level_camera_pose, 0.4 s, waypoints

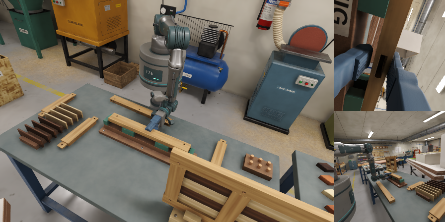R -19 675 681, -44 -1 -90, 0 -100 0, 27. Base. Camera 1535, 7 63 78, 99 -10 0
R495669420456499410500400500027 B500500500

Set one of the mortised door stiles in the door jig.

R495669420457500410500400500012
